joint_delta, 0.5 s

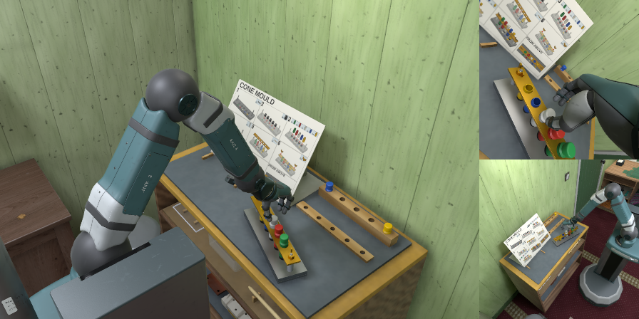R joints 85 30 123 -11 0, 118 -507 990, 0 -1 -100, 9 -100 1, 35, tips 15 22 124, 24 72 126, 7 72 125. Torso joints 740. Base. Camera -603 150 1918, 64 -47 -60, -60 -80 -1

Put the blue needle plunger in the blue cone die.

R493618248635502501t500500500i500500500m500499500 B500500500
